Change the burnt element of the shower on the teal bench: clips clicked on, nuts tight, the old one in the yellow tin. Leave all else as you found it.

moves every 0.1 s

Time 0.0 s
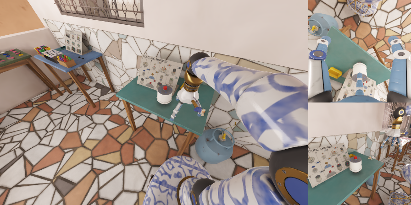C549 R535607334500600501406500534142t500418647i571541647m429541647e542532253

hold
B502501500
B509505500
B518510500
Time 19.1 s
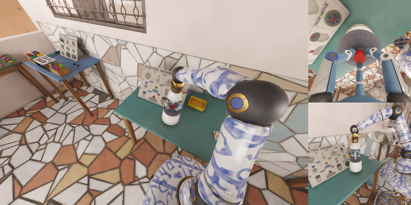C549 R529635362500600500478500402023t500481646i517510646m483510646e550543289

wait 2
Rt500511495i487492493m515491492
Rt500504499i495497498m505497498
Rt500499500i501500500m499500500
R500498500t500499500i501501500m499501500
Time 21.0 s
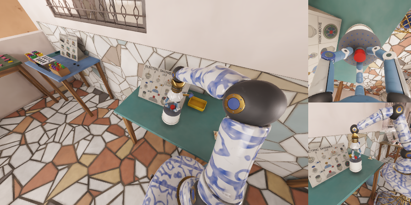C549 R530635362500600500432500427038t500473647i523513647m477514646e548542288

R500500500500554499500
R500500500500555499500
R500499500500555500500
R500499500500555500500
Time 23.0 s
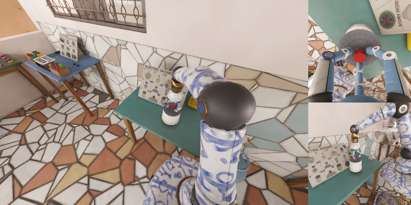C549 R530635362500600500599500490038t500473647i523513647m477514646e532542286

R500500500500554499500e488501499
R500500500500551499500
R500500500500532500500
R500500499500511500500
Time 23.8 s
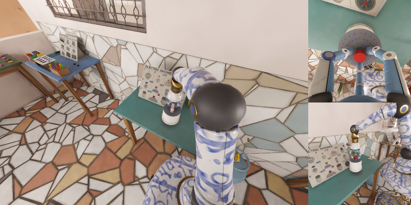C549 R529635361500600500570500429037t500474647i523513647m477513646e528542286

Rt500506500
Rt500506500i496497500m504498500
Rt500504500i496497500m504498500
Rt500501499i500499500m504498500
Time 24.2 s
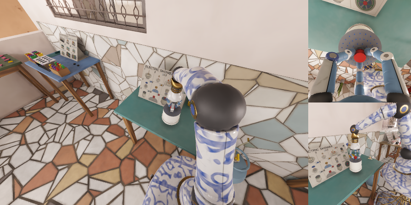C549 R529635362500600500571500429026t500479648i519511647m482511646e528542286

R501500500t500500499m504498500
Rt500506498i495497498m503498499
Rt500512496i487493494m509494495
Rt500515494i483491492m514492492
R501500500500496500500
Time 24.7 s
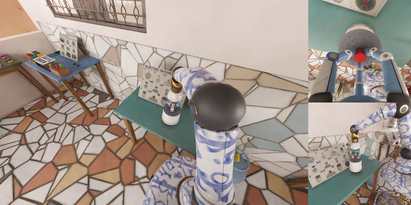C549 R530635362500600500571500429023t500481647i517511647m483510646e529542286

R501499500500478500500t500515493i483489491m515492491
R501499500500458500500t500516492i482488489m518491490
R500499500500447500500t500518491i481486488m520491488
R500499500500445501500
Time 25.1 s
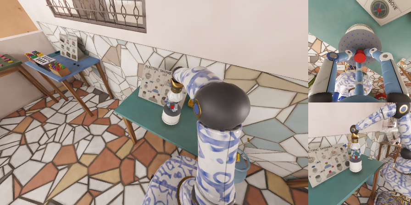C549 R530635362500600500596500474022t500481647i516511646m483508646e531542286

R501499500500445501500
R501499500501446501500
R500498500501445500500
R500498500500445500500m520492489
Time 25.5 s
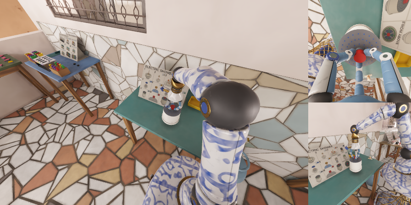C549 R530635362500600500585500552022t500481647i516511646m483508646e534541286

R500499501500445500500
R500498501500445501500
R500498501500446501500
R500498501500446500500
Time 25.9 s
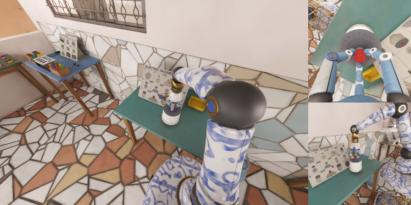C549 R530635361500600500521500598022t500481647i516511646m483508646e537541287

R500498500500445500500i482485488m521493489
R500498500500445500500
R500498501500445500500
R499498500500446501500
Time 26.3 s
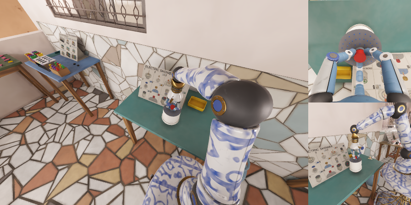C549 R530635362500600500443500582022t500481647i517510646m484509646e541541287

R499498500500445501500
R499498500500445500500
R499498500500446500500
R499498499500446501500
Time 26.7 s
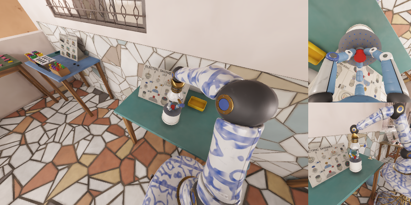C549 R530635362500600500401500516022t500481647i517510647m484509646e544542288

R500498499500445501500
R500498499501445500500
R500498499501446500500
R500498499500446500500
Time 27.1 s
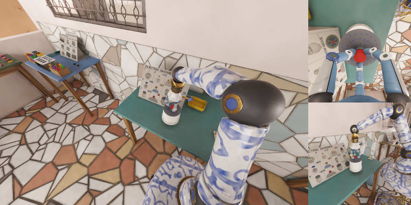C549 R530635362500600500421500438022t500481647i517510646m484510646e547542288

R500498499500446500500e505501500
R500498499500449500500
R501498499500469500500
R501498499500488500500
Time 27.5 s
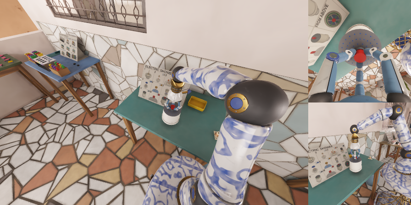C549 R529635362500600500477500403022t500481647i517510647m484510646e550543289

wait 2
Rt500513494i485489491m515494492
Rt500505499i495496498m505498498
R501497499t500499500i501500500m499500500
Rt500499500i501500500m499501500
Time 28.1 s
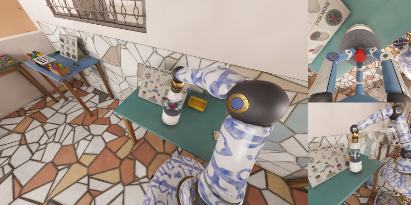C549 R529635362500600500479500402025t500480648i518510647m482510646e550542288

Rt500499499i501501499m499501499
Rt500499499i502501499m499501499
Rt500494499i505503500m496503500
Rt500494499m495504500
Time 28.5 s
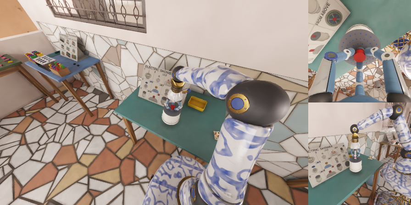C549 R530634362500600500478500402031t500477647i521512646m480511646e550542288

R500500500t500496500m496502501
Ri501501500
hold
hold
R500499500500504500500m501500500
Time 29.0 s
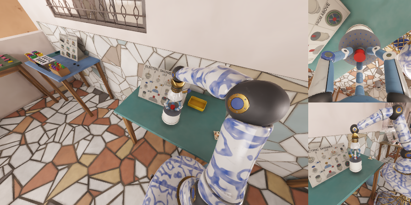C549 R530634362500600500478500402039t500473647i523514647m476514647e550542288

R500499500500523500500
R500500500500542500500
R499500500500552500500
R500500500500554500500
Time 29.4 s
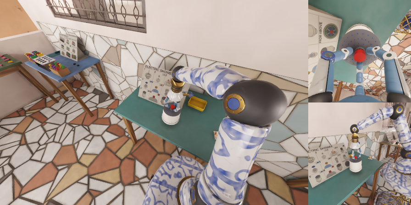C549 R530634362500600500432500426038t500473647i523514647m477514647e547542288

R500499500500555500500
R500499500500554500500
R500500500500554500500
R500500500500555500500
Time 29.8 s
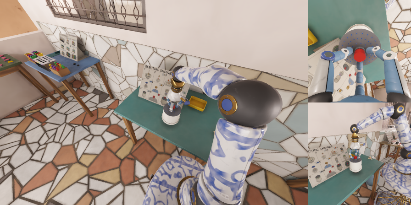C549 R530634362500600500400500498038t500473647i523514647m477514647e544541287

R500500500499555500500
R500499500499554500500
R500500500500554500500
R500500499500554500500
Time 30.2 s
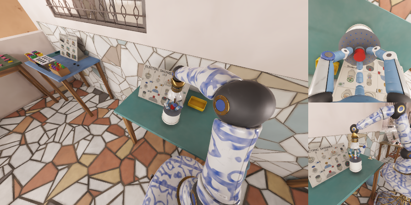C549 R530634362500600500430500572038t500473647i523514647m477514647e541541287

R500500499500554500500
R500500500500555499500
R500499500500555499500
R500499500500554500500
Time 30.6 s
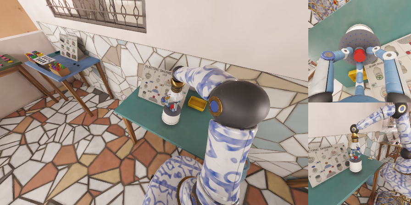C549 R529634362500600500504500600038t500473647i523514647m477514647e538541287

R501500500500554500500
R500500500500554500500
R500500500500555500500
R500500500500553500500
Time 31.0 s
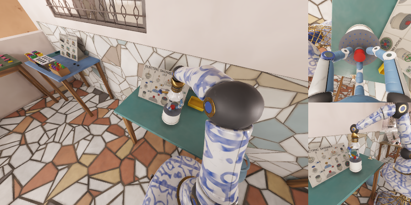C549 R529634362500600500576500565038t500473647i523514647m477514647e535541286

R500500500500554500500
R500499500500555499500
R500499499500555499500
R500500499500554500500
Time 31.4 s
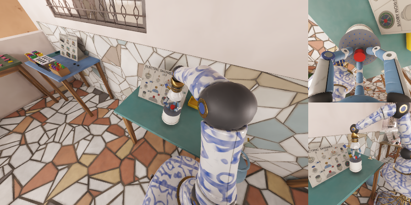C549 R530634362500600500600500490038t500473647i523514647m477514647e532541286

R500500500500554500500
R500500500500550500500e489501500
R500499500500532500500
R500499500500512500500
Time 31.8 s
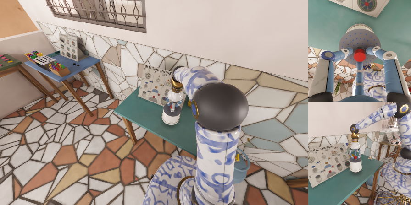C549 R530634362500600500572501430038t500473647i523514647m477514647e529542286

hold
R500500500
Rt500503500i498498500m502498500
Rt500505500i496497500m504497500
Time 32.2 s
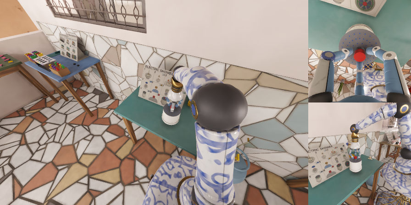C549 R530634362500600500570500429036t500474647i523513647m478513647e529542286

Rt500505500
Rt500505500i496498500m504498500
Rt500505500i495498500m504498500
Rt500505500i496498500m505498500
Rt500501499i498499499m502499499
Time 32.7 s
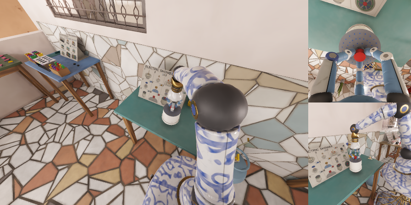C549 R530634362500600500571500429026t500480647i518511647m481511647e529542286

Rt500507496i491495495m509495495
Rt500513494i484490491m517490491
Rt500516492i480488488m521488488
R500499500500496500500
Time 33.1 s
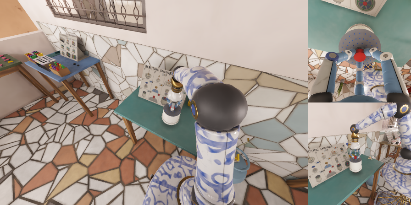C549 R530634362500600500571500430023t500481646i517510646m483510646e529542286

R500499500500477500500m519489489
R500499500500458500500
R500499500500448500500
R500498500500446500500
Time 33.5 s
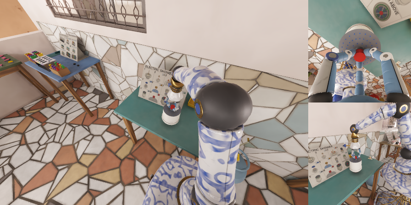C549 R530634362500600500599500484023t500481646i517510646m483510646e531542286

R500498500500446501500
R500498500500445501500
R500498500501445501500
R500498500501446501500
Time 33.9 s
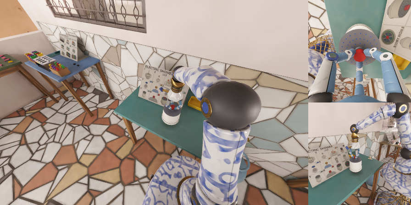C549 R530634362500600500580500561023t500481646i516510646m483510646e534541286

R500498500500446501500
R500498500500445500500
R500497500500446500500
R500497500500446501500i483487490m520489489
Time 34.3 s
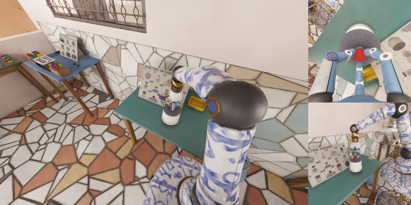C549 R530634362500600500510500599023t500481646i516510646m482510646e537541286

R500497500500445501500
R500497500500446500500
R500497500500446500500
R500497500500446501500
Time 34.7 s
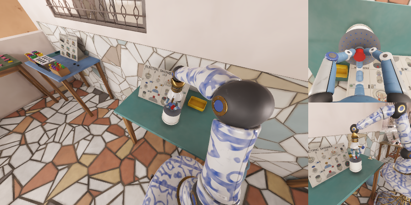C549 R530634362500600500435500576023t500481646i517509646m483510646e540541287

R500497499500446500500
R500497499500446500500i481488489
R500496500500446500500
R500496500500446500500
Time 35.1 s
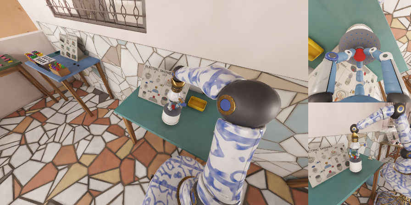C549 R529634362500600500400500505023t500481646i517509646m483510646e544541287

R500496499500446500500
R500496499500446500500
R501496500500445500500
R501496500500446500500
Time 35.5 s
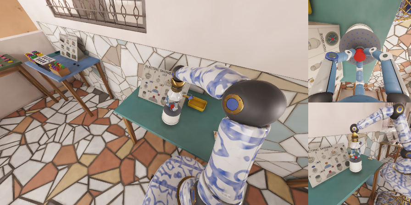C549 R530633362500600500428500431023t500481646i517509646m483510646e547542288

R501497499500445500500
R500500500500449500500
R500500500500468500500e502501500
hold
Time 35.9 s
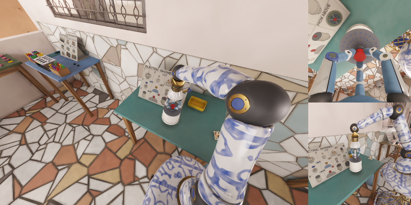C549 R529633362500600500478500402023t500481646i517509646m483510646e550542288

hold
R501500500500500500500
hold
hold
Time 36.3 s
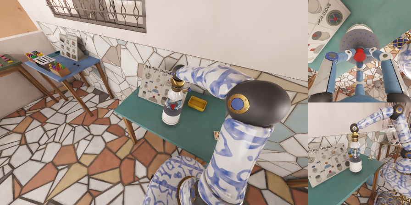C549 R530633362500600500479500402023t500481646i517509646m483510646e549542288

R501491499500501500500t500515493i481488488m518488489
R503483498500503500500
R511484493500506500500
R521491488500509500500
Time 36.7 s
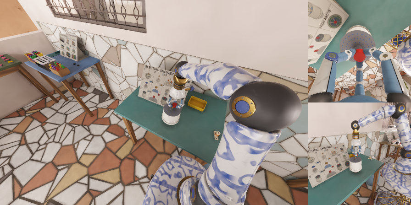C549 R533628360500600500472500404023t500481646i517509646m483509646e549541285

R531502481500513500500
R538513477500515500500
R542520475499516500500
R543522474499516500500
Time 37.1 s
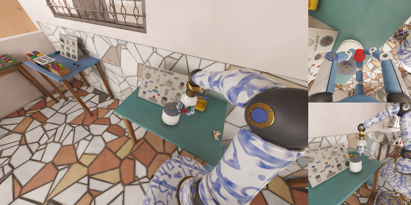C549 R549634350500600500452500412023t500481646i517509646m483509646e551537276

R542522475500516500500
R542523474500517499500
R540526476499517499500
R537531478499516500500
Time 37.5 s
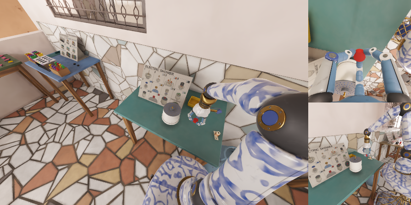C549 R567645339500600500431500427023t500481646i517509646m483509646e554536273

R531538482500516500500
R523544486500517499500
R513546491500516499500
R506544496500514499500
